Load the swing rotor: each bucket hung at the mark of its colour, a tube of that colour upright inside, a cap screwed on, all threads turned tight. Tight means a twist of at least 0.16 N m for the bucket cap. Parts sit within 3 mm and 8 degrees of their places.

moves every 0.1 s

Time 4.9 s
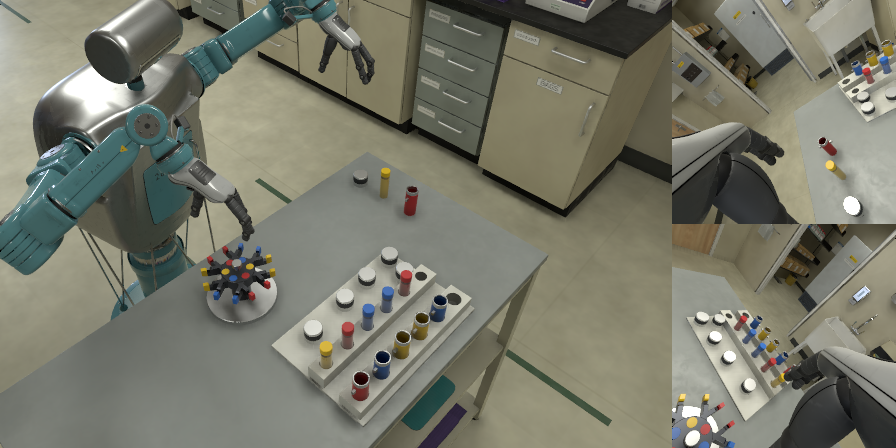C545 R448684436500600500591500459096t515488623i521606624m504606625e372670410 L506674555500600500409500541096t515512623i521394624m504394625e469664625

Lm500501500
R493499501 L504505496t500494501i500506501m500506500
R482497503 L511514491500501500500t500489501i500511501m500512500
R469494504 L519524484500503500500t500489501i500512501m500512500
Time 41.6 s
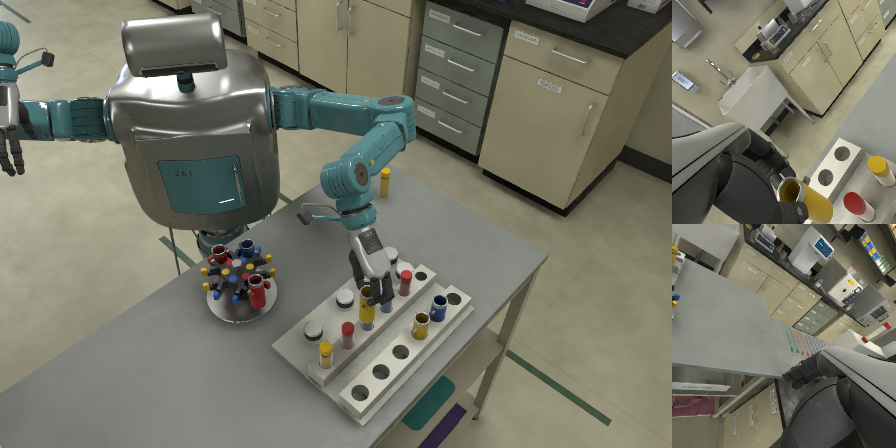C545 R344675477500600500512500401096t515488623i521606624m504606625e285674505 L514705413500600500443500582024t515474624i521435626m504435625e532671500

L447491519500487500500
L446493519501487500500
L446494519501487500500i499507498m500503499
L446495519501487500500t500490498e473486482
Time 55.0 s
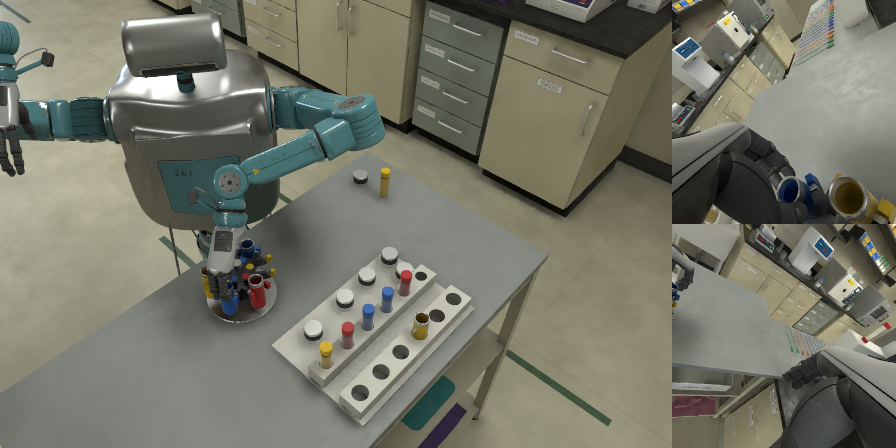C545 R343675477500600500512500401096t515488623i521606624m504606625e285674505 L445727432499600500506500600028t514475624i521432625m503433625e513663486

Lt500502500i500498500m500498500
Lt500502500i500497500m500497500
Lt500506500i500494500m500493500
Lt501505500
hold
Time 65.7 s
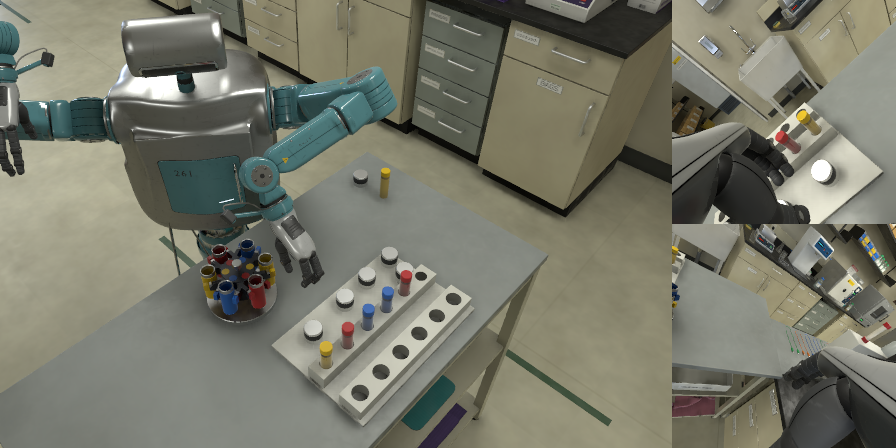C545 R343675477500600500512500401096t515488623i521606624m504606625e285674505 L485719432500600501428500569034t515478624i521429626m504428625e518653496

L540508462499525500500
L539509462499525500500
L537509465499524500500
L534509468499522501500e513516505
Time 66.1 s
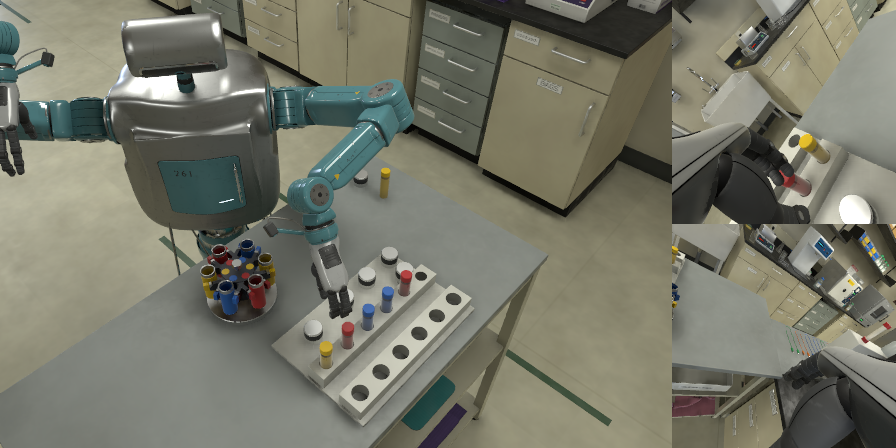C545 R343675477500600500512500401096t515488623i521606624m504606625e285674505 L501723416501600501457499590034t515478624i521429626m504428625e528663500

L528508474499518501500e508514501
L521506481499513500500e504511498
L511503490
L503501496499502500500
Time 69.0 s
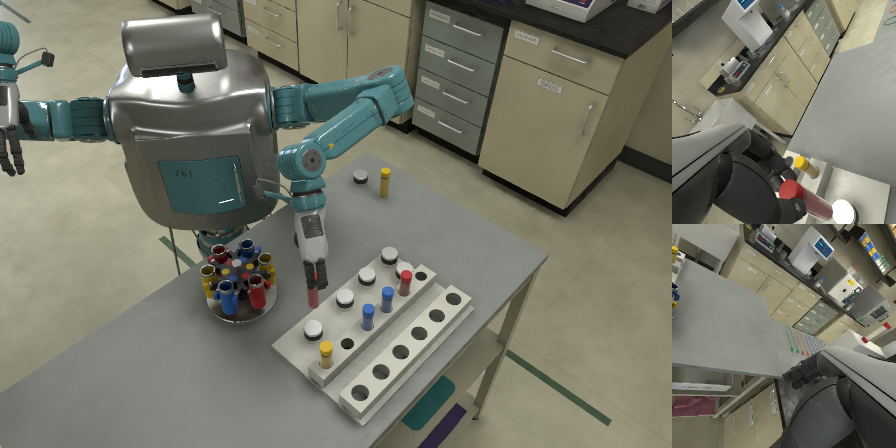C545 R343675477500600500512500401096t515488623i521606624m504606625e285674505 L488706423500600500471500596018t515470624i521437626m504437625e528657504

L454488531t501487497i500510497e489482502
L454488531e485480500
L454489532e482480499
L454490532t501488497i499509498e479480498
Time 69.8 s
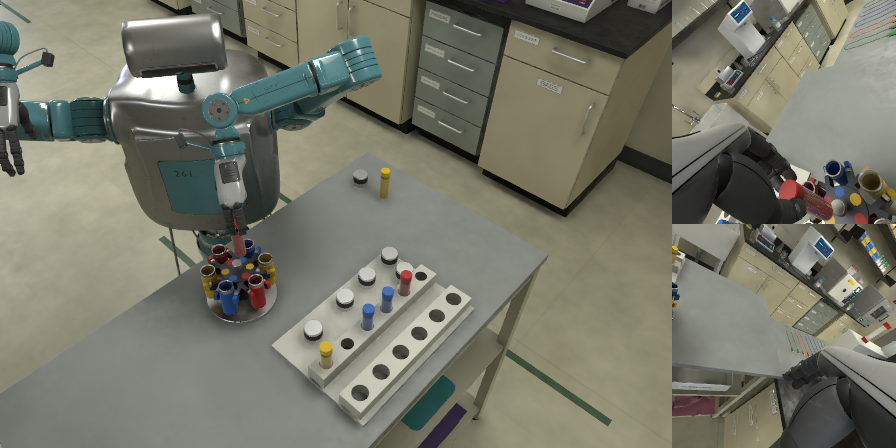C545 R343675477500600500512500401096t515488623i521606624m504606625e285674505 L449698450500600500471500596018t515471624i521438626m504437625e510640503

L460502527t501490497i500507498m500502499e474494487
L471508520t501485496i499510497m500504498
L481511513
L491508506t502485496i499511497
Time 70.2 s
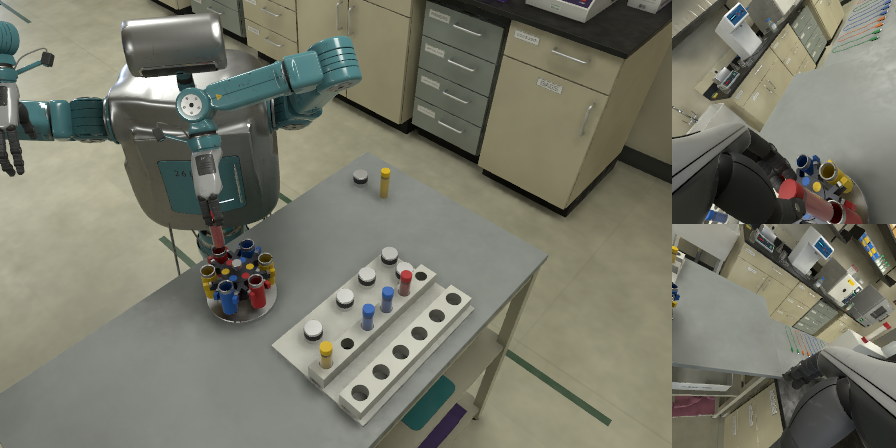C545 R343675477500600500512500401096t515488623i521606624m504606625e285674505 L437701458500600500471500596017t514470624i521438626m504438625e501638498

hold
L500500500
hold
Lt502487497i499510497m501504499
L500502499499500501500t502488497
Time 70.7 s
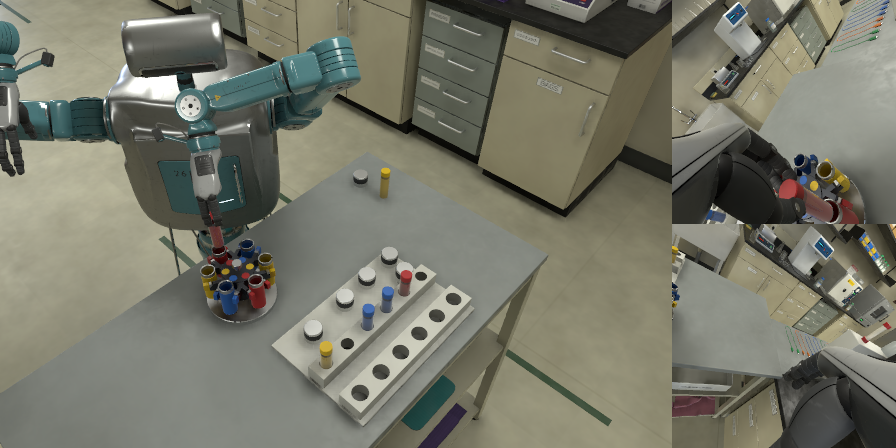C545 R343675477500600500512500401096t515488623i521606624m504606625e285674505 L437701458500600501471499596017t515470624i521438626m504438625e500638498

L500505499m501503499
L500508500499500501500t501489497i499509497
L500512500t501490497i499508497
L500521500
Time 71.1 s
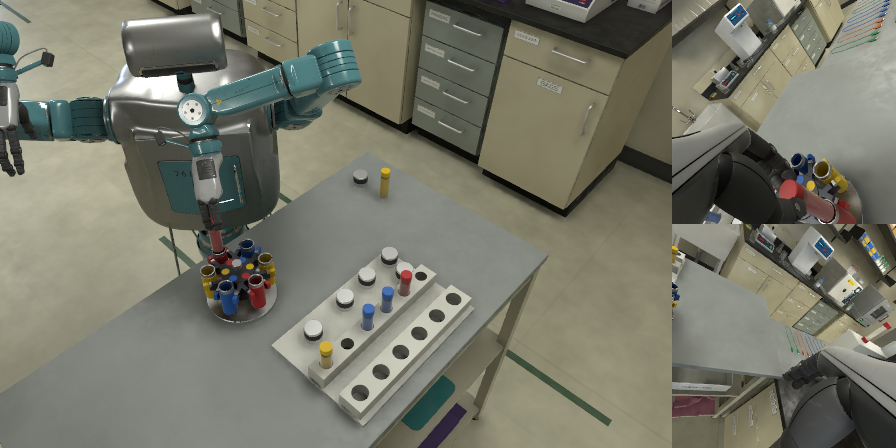C545 R343675477500600500512500401096t515488623i521606624m504606625e285674505 L437705458499600499471500596018t515471624i521438626m504438625e500639497

L500530500m500502499
L500535500t501487496i500509497m500503499e493509488
L500533500t501485496i500510497m500504499
L500525501t502484496i500511497
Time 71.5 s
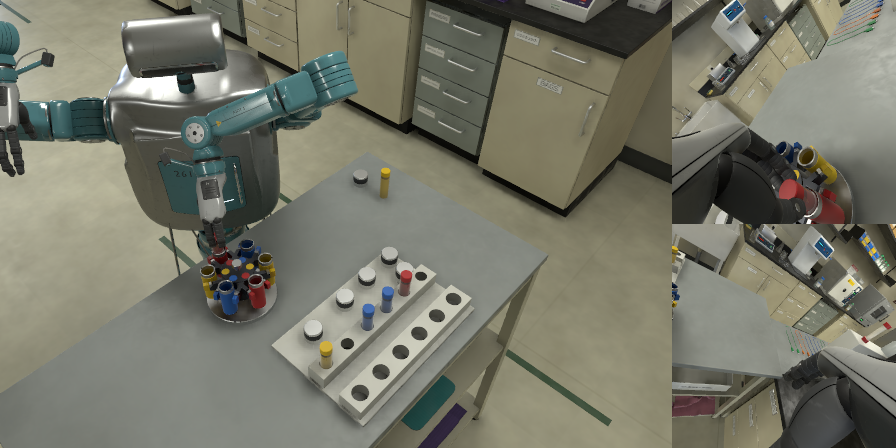C545 R343675477500600500512500401096t515488623i521606624m504606625e285674505 L437718458499600499471500596018t515470624i521438626m504437625e498643492

L500517501i499512496
L500508500
L500503500t502487496i499511496
Lt502488496i499509497
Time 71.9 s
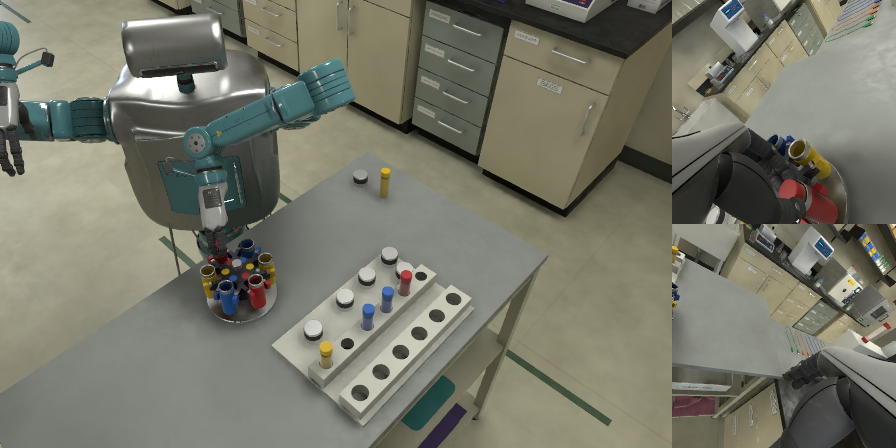C545 R343675477500600500512500401096t515488623i521606624m504606625e285674505 L437723458499600499471500596017t515470624i521438626m504437625e497645489

Lt501489497m500503499
Li499508498
Lt501488497i499509498
Lt501490498i500507498
Lt500497499i500503499m500501499
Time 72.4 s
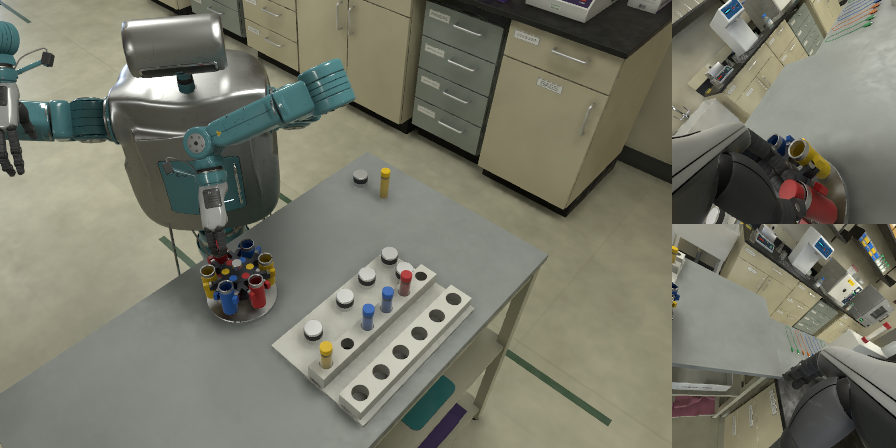C545 R343675477500600500512500401096t515488623i521606624m504606625e285674505 L437723458499600499471500596018t515471624i521438626m504438625e497645489

Lt500501500i500500499m500499500
Lt500501500i500499500
Lt500501500i500498500m500498500
Lt500502500i500497500m500497500
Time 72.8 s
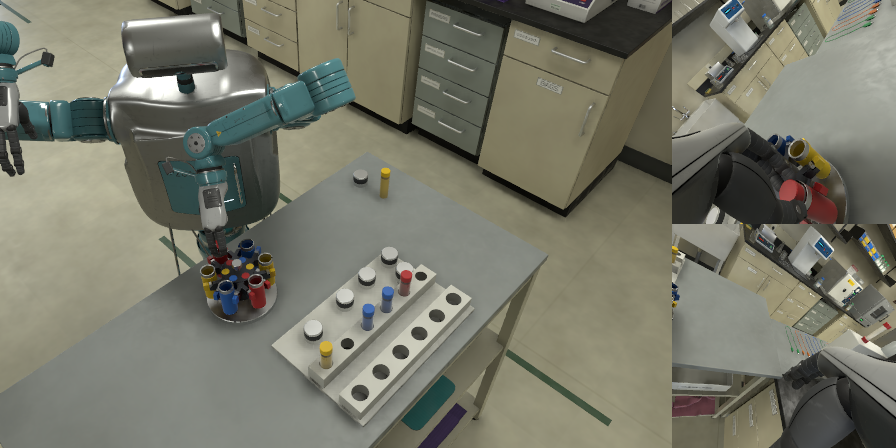C545 R343675477500600500512500401096t515488623i521606624m504606625e285674505 L437723458499600499471500596022t514473625i521436626m504436625e497645489

Lt500506500i500493500m500493500
Li500493500m500493500
Lt501504500
hold
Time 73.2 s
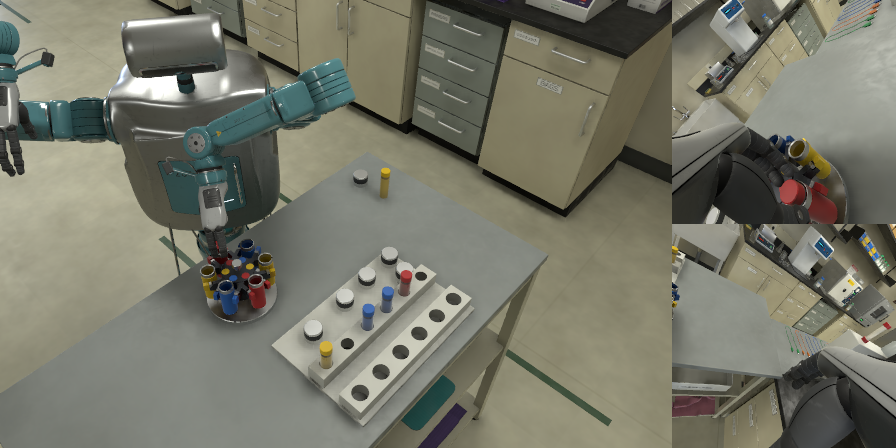C545 R343675477500600500512500401096t515488623i521606624m504606625e285674505 L437723458499600499471500596035t515478625i521428626m504428625e497645489

hold
hold
L500498500
L501488499
L503476496500501500500t500499500i500501500
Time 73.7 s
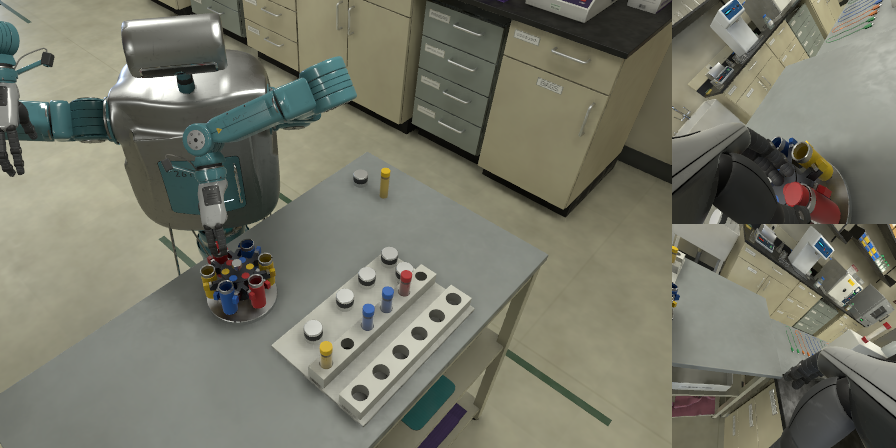C545 R343675476500600500512500401096t515488623i521606624m504606625e285674505 L437720457499600499471500596035t515478624i521428626m504428625e498644490

L514473485500502500500
L527477474500502500500e529502514
L536487466500503500500e532510511
L539496462500503500500e531516507
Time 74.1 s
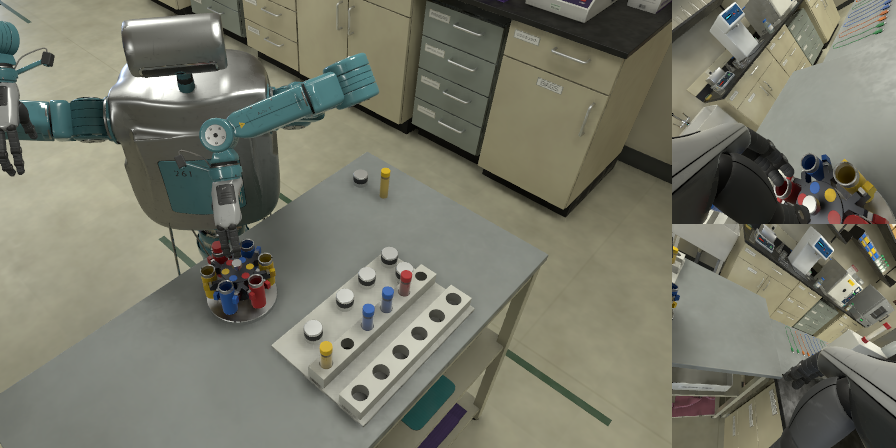C545 R344675477500600500512500401096t515488623i521606624m504606625e285674505 L449712446499600500475500597034t515478624i521429626m504428625e509645496

L540503460500503499500e528519504
L540505460500503499500e522519502
L539507461500503500500e520519502
L539509461499503500500e517520500
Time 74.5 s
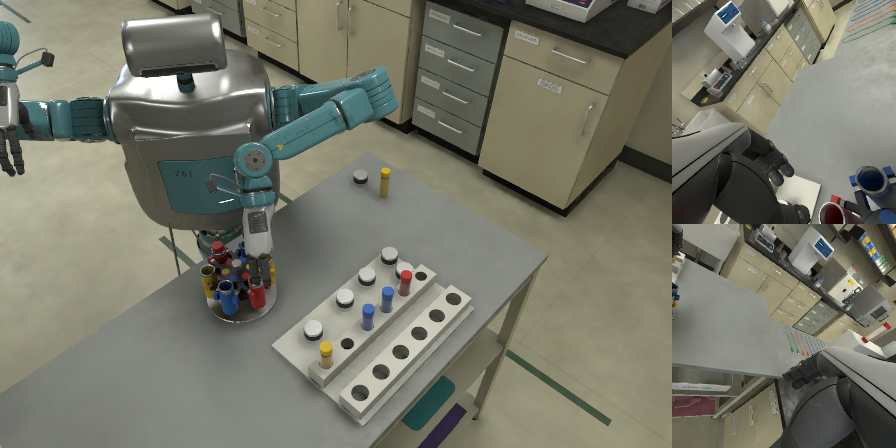C545 R343675477500600500512500401096t515488623i521606624m504606625e285674505 L466714429499600500480499598034t515478624i521429626m504428625e519653497

L540511461499503500500e513518499
L539511461499503499500
L539512462500503499500
L538513462500503500500
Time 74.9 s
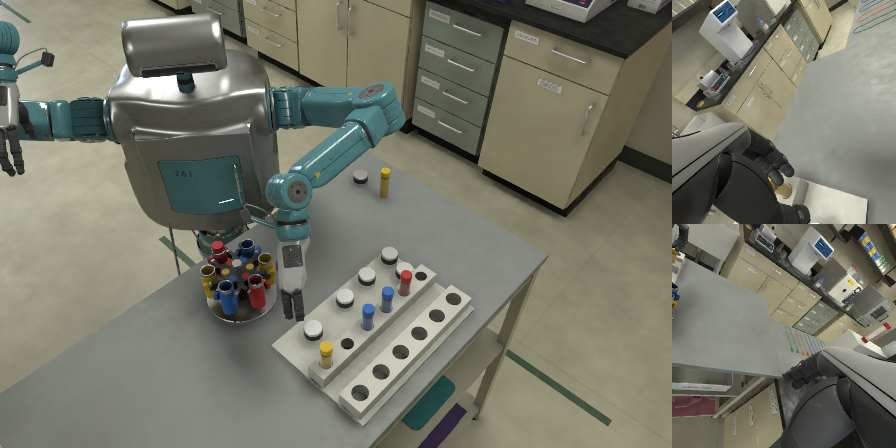C545 R343675477500600500512500401096t515488623i521606624m504606625e285674505 L483719413500600501484499599034t515478624i521429626m504428625e523661495

L536513464499503500500
L533512467499503500500
L526510473499503500500e496510492
L519508480e495507492
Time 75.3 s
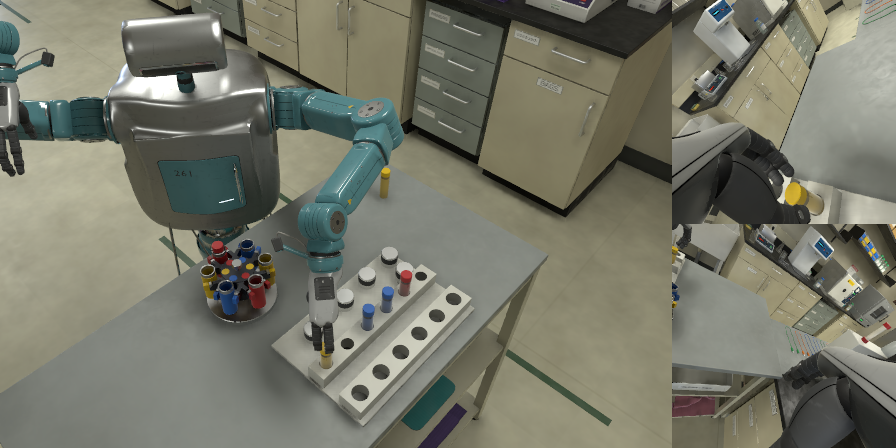C545 R344675476500600500512500401096t515488623i521606624m504606625e285674505 L496724400499600500488499599034t515478624i521429626m504428625e523668491

L509503490e497504495
L503502497
hold
hold
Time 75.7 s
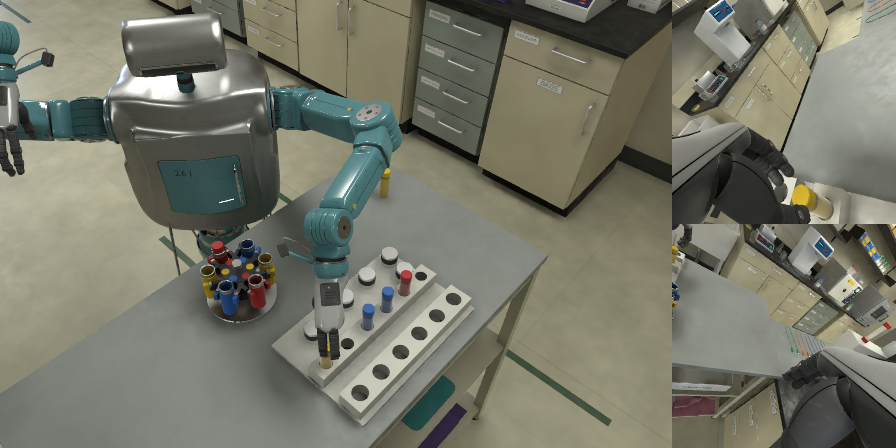C545 R343675477500600500512500401096t515488623i521606624m504606625e285674505 L498725398499600500488500599034t515478624i521429626m504428625e522670490

L499507500
L499513500t500497500i500504500m500503500
L499514501t500495500i500506500m500509500
L500510501t500495500i500506500m500505500
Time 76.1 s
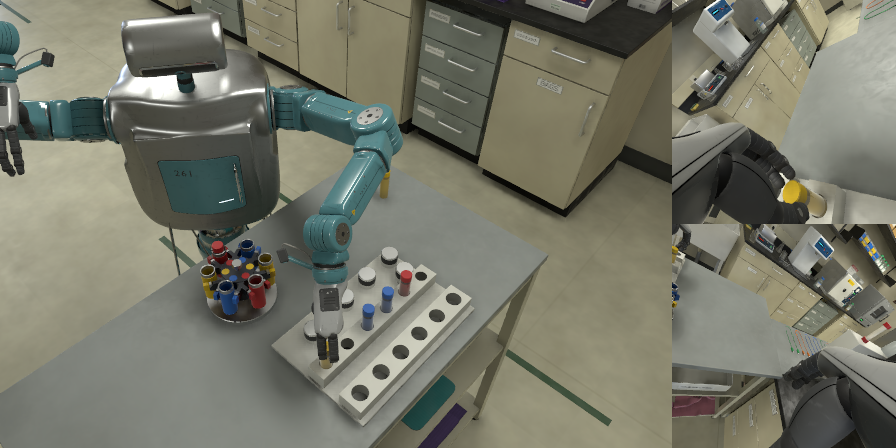C545 R343675477500600500512500401096t515488623i521606624m504606625e285674505 L497729399500600500488500599025t515474625i521433626m504434626e523671490

L500505500500500499500t500495500i500506500m500506500
Lt500495500m500504500
Lt499500500i500502500m500501500
Lt500492498i499507498m500502499
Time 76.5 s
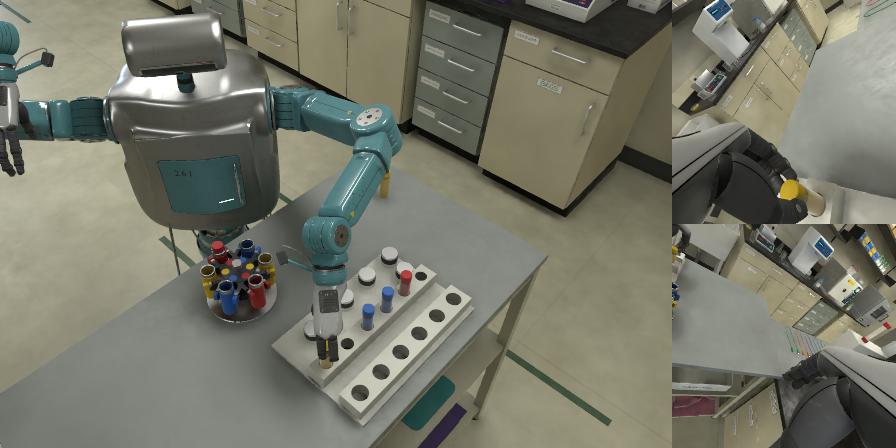C545 R343675477500600500512500401096t515488623i521606624m504606625e285674505 L497730398500600500488500599020t515472625i522436626m504437626e523672490

Lt501484495i499512496m500504498
Lt502482495i499512496
L500499500i499513496m501506498
L500496500i499512496
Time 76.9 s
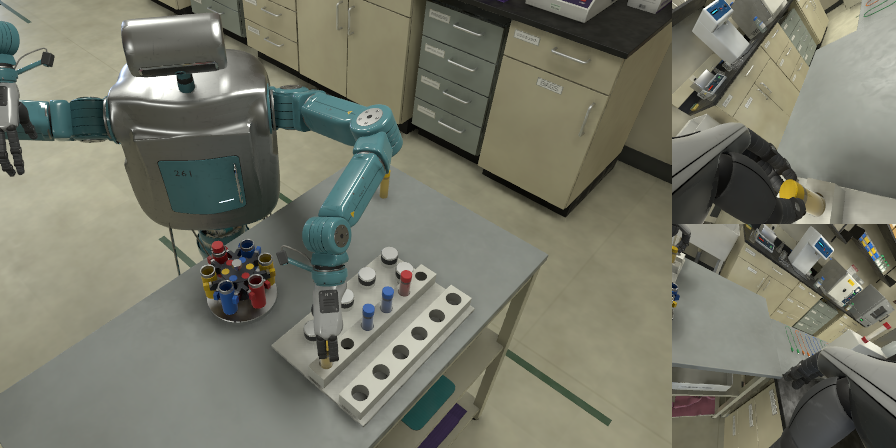C545 R343675477500600500512500401096t515488623i521606624m504606625e285674505 L497730398500600500488500599017t515470624i521438626m504438625e523672490

L500486500t502485495m500505498
L500475500t502486496i500511497m500504499
L500463500t502488497i500510497
L498457502i499509497m500503499e495482504
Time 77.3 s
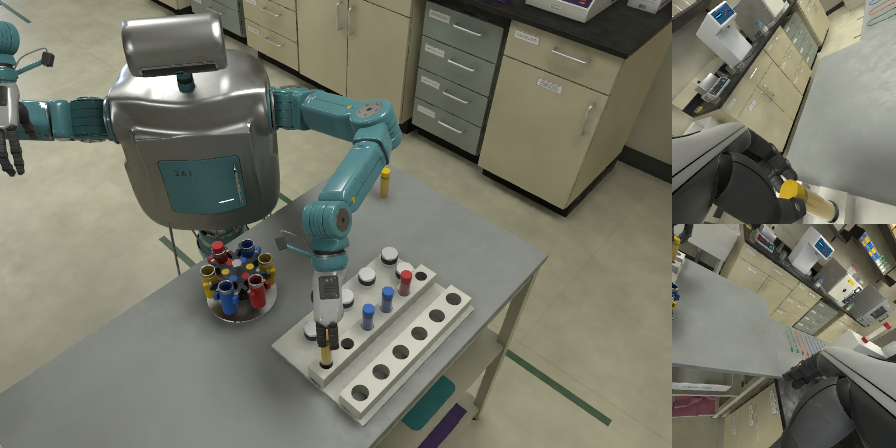C545 R344675477500600500512500401096t515488623i521606624m504606625e285674505 L497718398500600500488500599017t515470624i522438626m504438625e522668490

L486461510t502489497e496480506
L473471519t502490498i499508498e497480508
L464479526e498481509
L460487529m501502499e497483508
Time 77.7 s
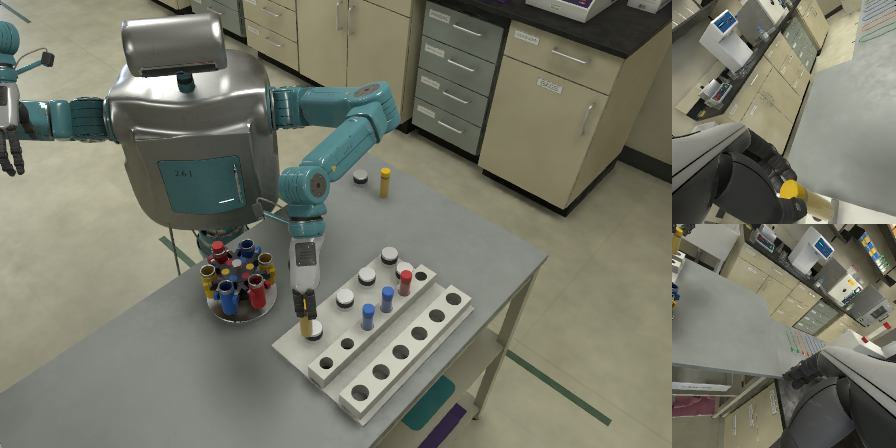C545 R343675477500600500512500401096t515488623i521606624m504606625e285674505 L485706407501600500488500599018t515471625i521438626m504438625e521660494

L458489529t501491497i500507497e494483506
L457491529t501492498i500506498e492485504
L457492529t501493498m500501499e490485503
L458493530t502490497i499507498m500502499e487483502
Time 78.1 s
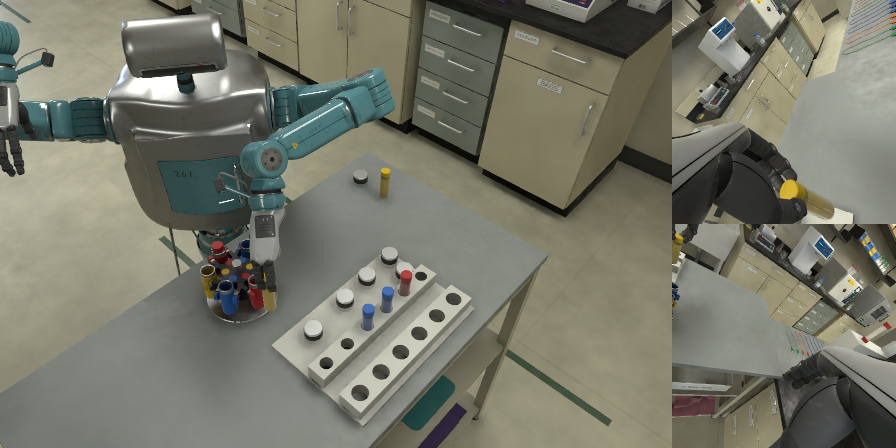C545 R343675476500600500512500401096t515488623i521606624m504606625e285674505 L467702419501600499488501599018t515471624i522438626m504438625e518653496

L458493530t502488497i499509497m500503499e485483501
L458494530t502486496i499510497m500504499e482484499
L457496530t502485496i499511497e480485499
L458496529e477485498
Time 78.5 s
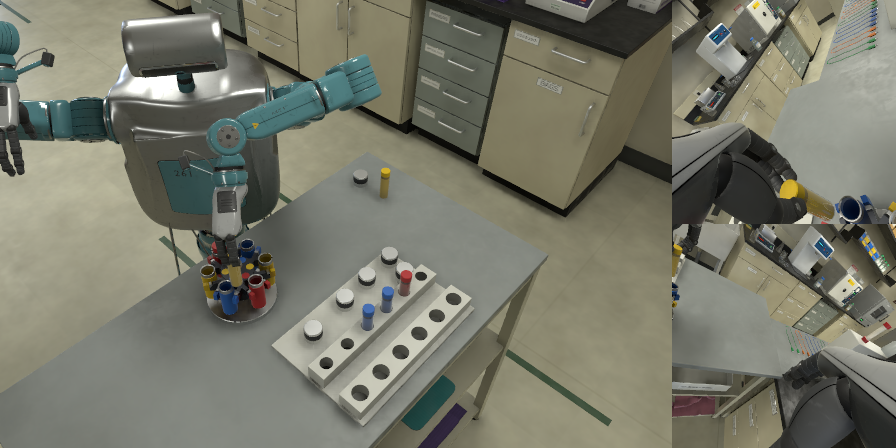C545 R343675477500600500512500401096t515488623i521606624m504606625e285674505 L449700432501600500488501599017t516470624i521438626m504438625e510646496

L460498528e476486498
L463500526t502487496e477488498
L471504520t501488497i499510497e481492497
L480506514t501489497i499509497m500503499e486495497
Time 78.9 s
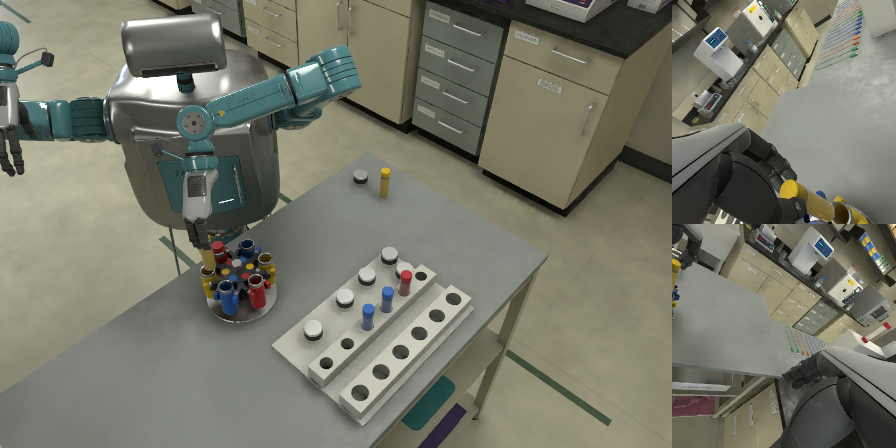C545 R343675477500600500512500401096t515488623i521606624m504606625e285674505 L435701442501600500488500599018t516470624i521438626m504438625e500641495

L490504507
Lt501490497
L500500500i500508497m500502499
hold
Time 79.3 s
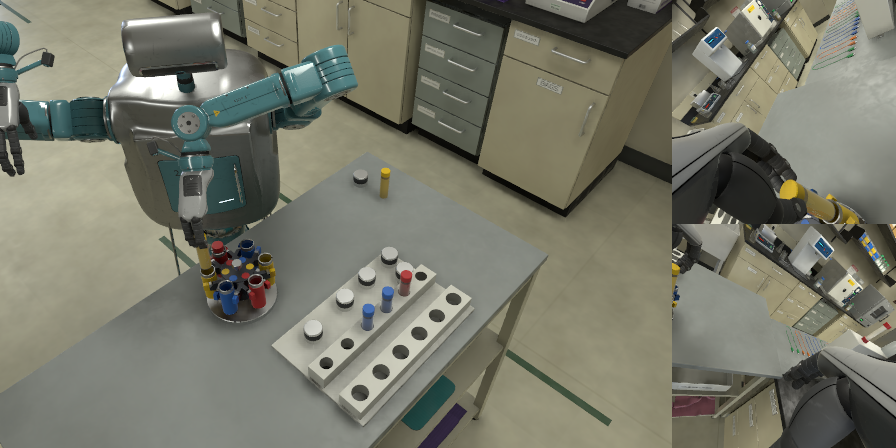C545 R343675476500600500512500401096t515488623i521606624m504606625e285674505 L433702443500600500488500599018t515471624i521438626m504438625e498640494

L500500500t502488497i500509497m500503499
L500502499t502486496i499510497
L501504498499500500500t502485496i499511497
L501508499m501504499
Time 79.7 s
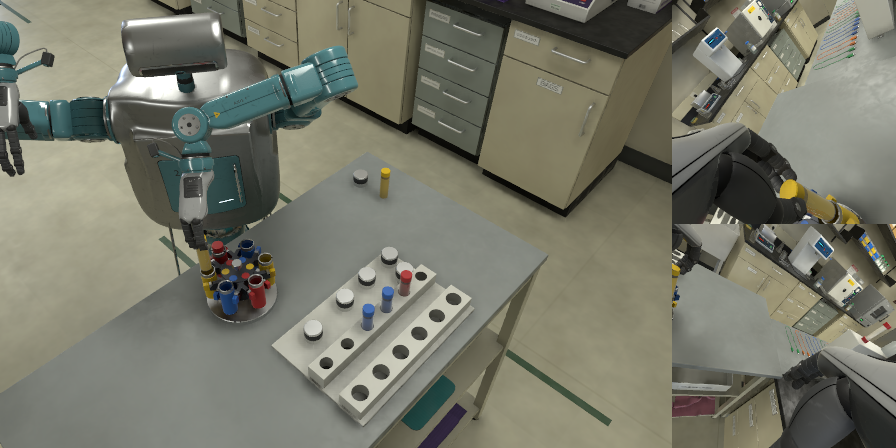C545 R343675477500600500512500401096t515488623i521606624m504606625e285674505 L434703443500600499488501599017t516470624i521438626m504438625e498641494

L501512500
L500521500t501486496
L500530500t501487497i499510497
L500535500t501488497m500503498e496510490
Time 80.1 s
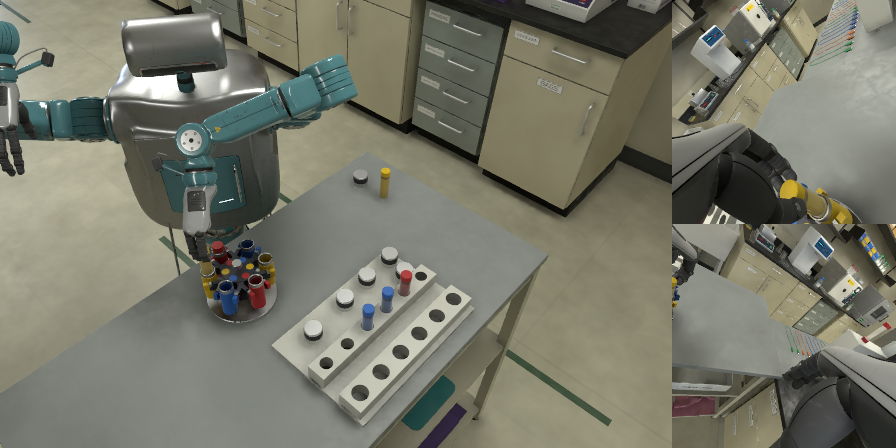C545 R343675477500600500512500401096t515488623i521606624m504606625e285674505 L434713443501600499488501599018t515471624i521438626m504438625e498644491

L500533500t501489497i499509497e495508491
L499525500i500508497m500502499e497509491
L499516501t501490497e499506494
L500509501t502489497
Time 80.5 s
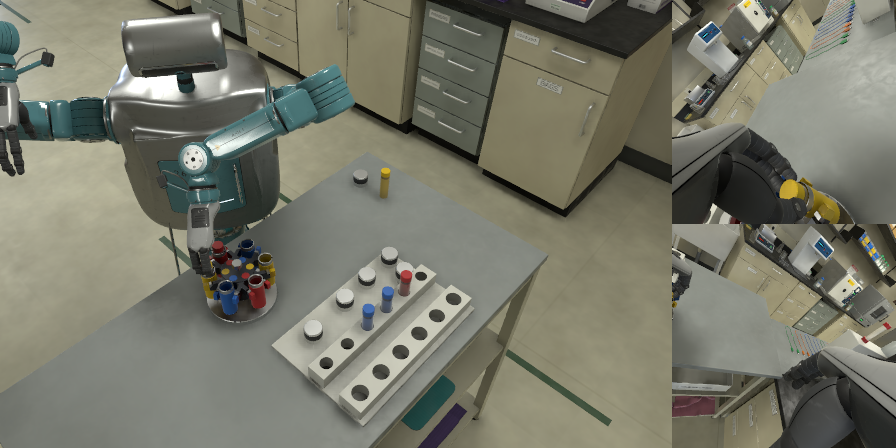C545 R343675477500600500512500401096t515488623i521606624m504606625e285674505 L434723443500600499488501599018t515471624i522438625m504438625e496647487

L500503500t502487497i499509498m500503499
Lt502486496i499510497m500504499
Lt502486496i499511497
hold
Lt501488497i499510497m500503499
Lt501491498i499507498m500502499
Lt500497499i500502499m500501499
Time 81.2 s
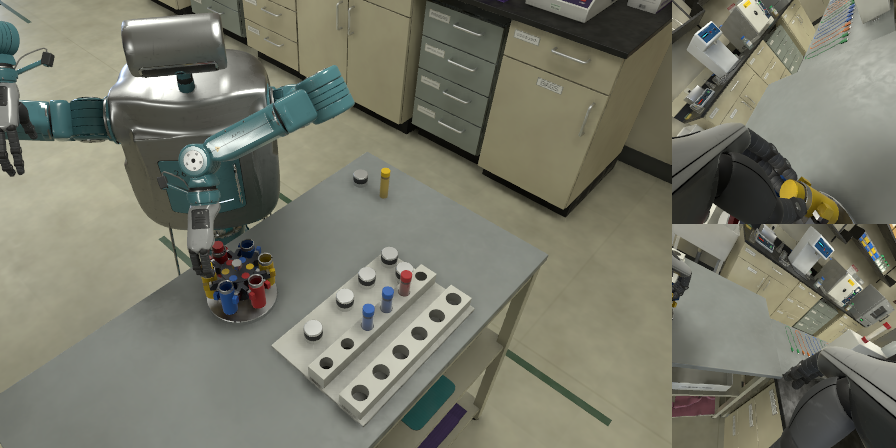C545 R343675477500600500512500401096t515488623i521606624m504606625e285674505 L433723443500600499488501599018t516470624i522438626m504438625e496647487

Lt500501500i500499500m500499500
Li500499500m500499500
Lt500501500i500498500m500498500
Lt500502500i500498500m500497500
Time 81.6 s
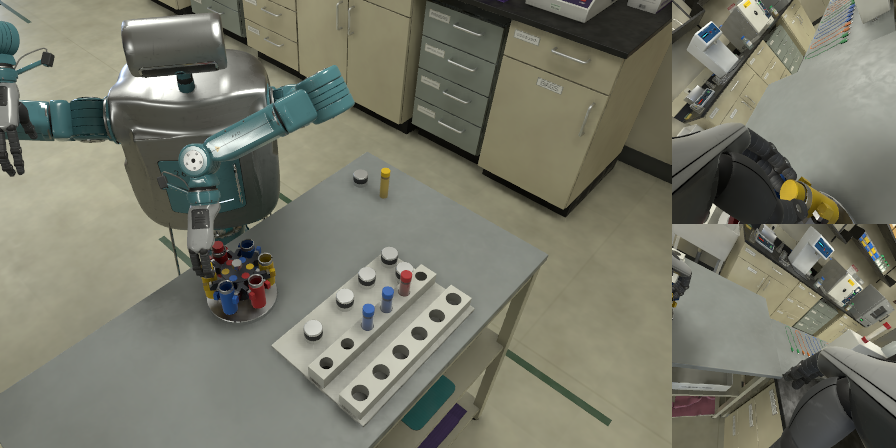C545 R343675477500600500512500401096t515488623i521606624m504606625e285674505 L433723443500600499488501599021t515472625i522436626m504436625e496647487

Lt500506500i500493500m500494500
Lt500506500i500492500m500493500
Lt500504500i499495500
Li499498499
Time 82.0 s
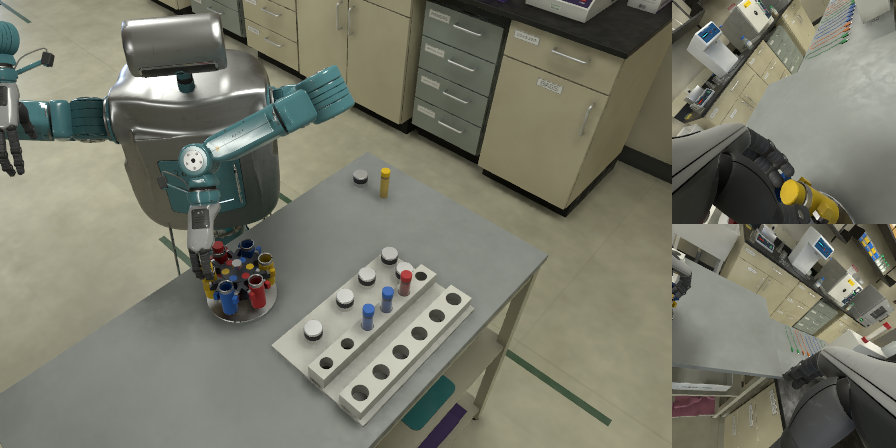C545 R343675477500600500512500401096t515488623i521606624m504606625e285674505 L434723443500600499488501599034t515478625i522428626m504429625e496647487

hold
hold
L501498500
L503488499
L508478498t500499500i500501500
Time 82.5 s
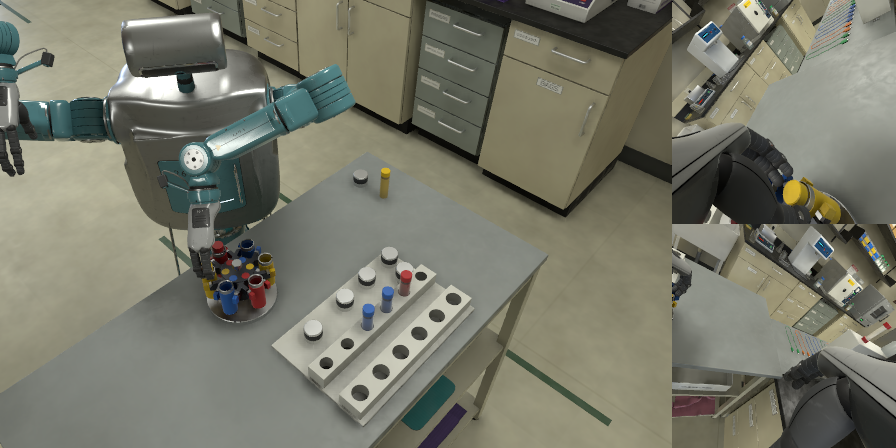C545 R343675476500600500512500401096t515488623i521606624m504606625e285674505 L434721443500600499488501599035t515478624i521428625m504428625e497647488

L523479494
L541487489e536502517
L552495486e541508519
L554500486e542513519
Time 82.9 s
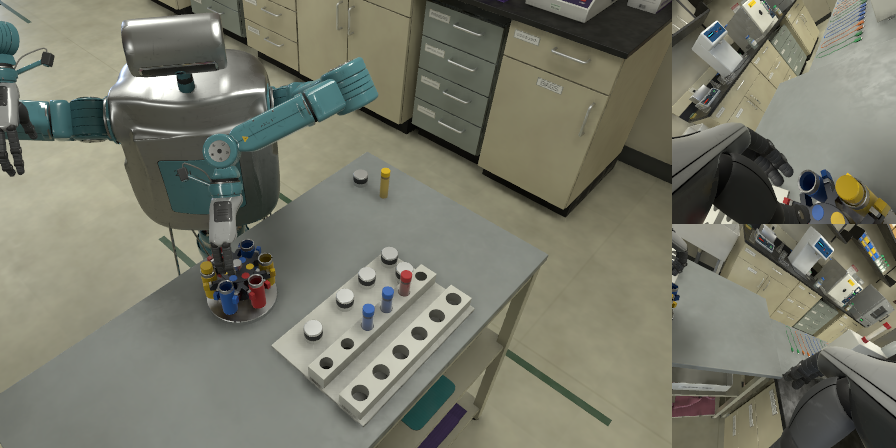C545 R344675477500600500512500401096t515488623i521606624m504606625e285674505 L449715439500600499488501599034t515477624i521429625m504428625e510647495

L554504486e539516519
L554505486e536517520
L555506486500500500500e532518520
L555507486
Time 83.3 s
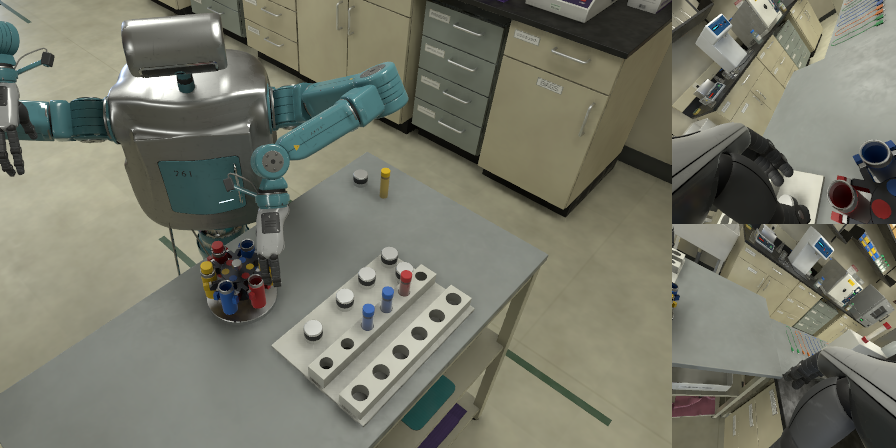C545 R343675477500600500512500401096t515488623i521606624m504606625e285674505 L472717433500600499489501599034t515477624i521429625m504428625e526655503

L554508486
L553509485
L554509485e520524514
L553510486500500500500e517522513
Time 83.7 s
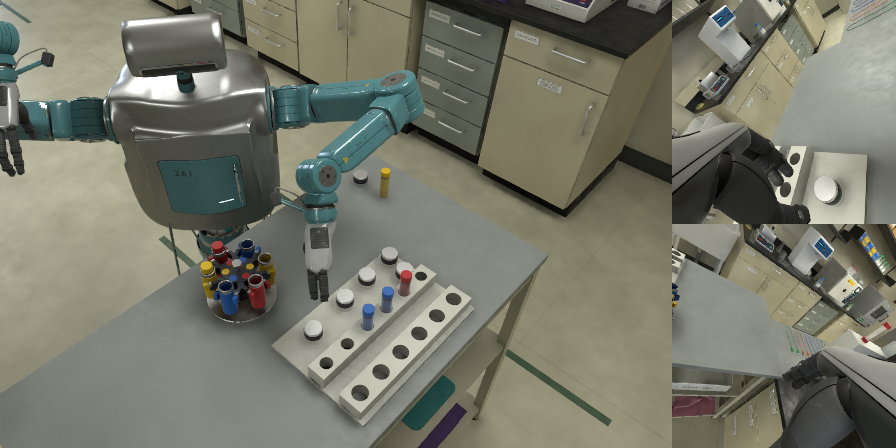C545 R343675477500600500512500401096t515488623i521606624m504606625e285674505 L495720427500600499489501599034t515477624i521429625m504428625e536664510

L551509487e512517510
L546508488
L537507491
L527506493
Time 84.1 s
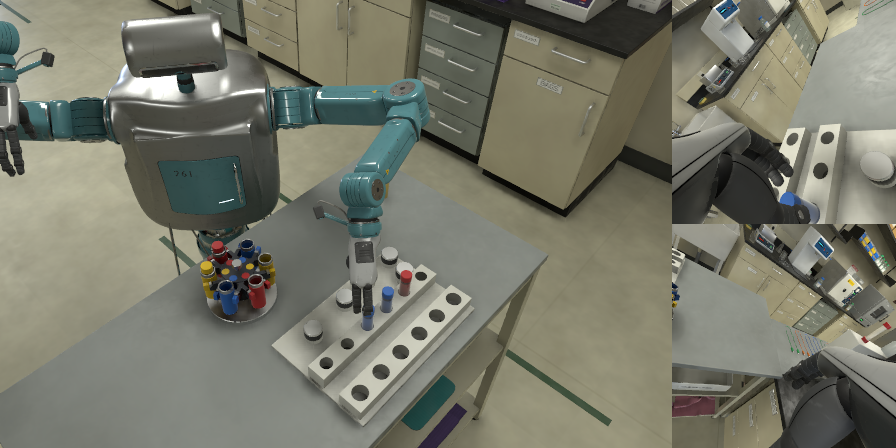C545 R343675477500600500512500401096t515488623i521606624m504606625e285674505 L515724422499600500489500599034t515477624i521429625m504428625e540671514

L515503496
hold
hold
hold
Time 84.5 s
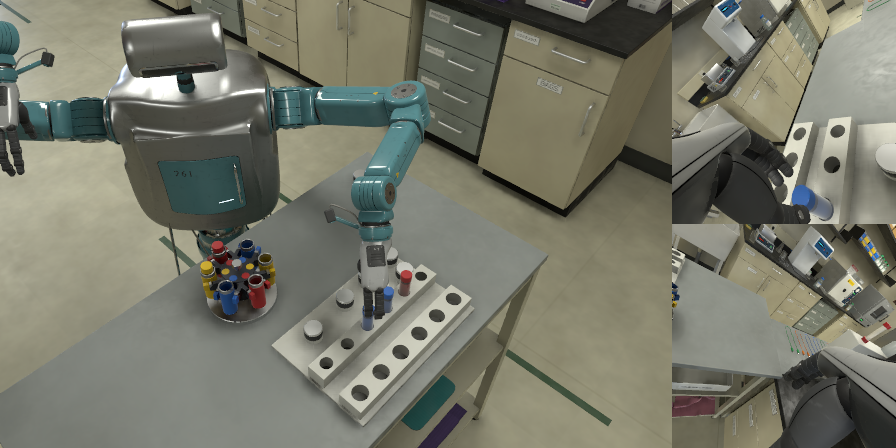C545 R343675477500600500512500401096t515488623i521606624m504606625e285674505 L519725421500600499489501599034t515477624i521429625m504428625e541672514

hold
L499507500501500500500
L499513501t500497500i500502500m500503500
L499514501t500495500i500507500m500509500
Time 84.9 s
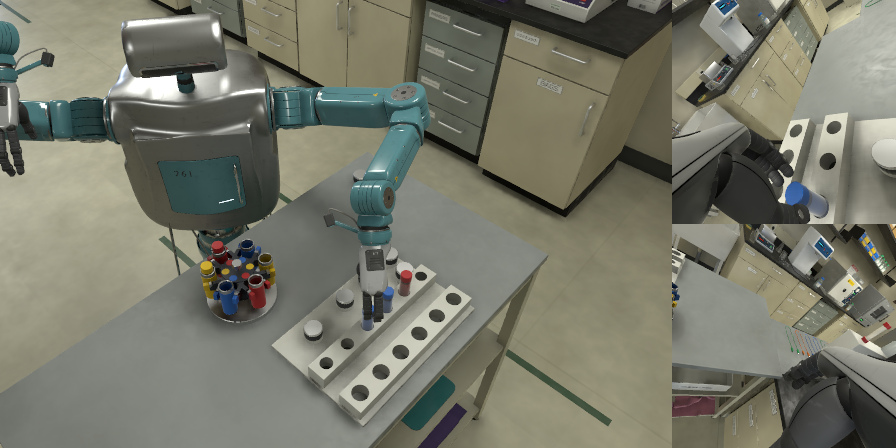C545 R343675477500600500512500401096t515488623i521606624m504606625e285674505 L519728421500600500489500599031t515476624i521430625m504430625e541673514

L500510500t500495500i500510500m500505500
L500505500t500495500i500504500m500505500
Lt500495500i500504500m500504500
L500500500t500497499m500501499
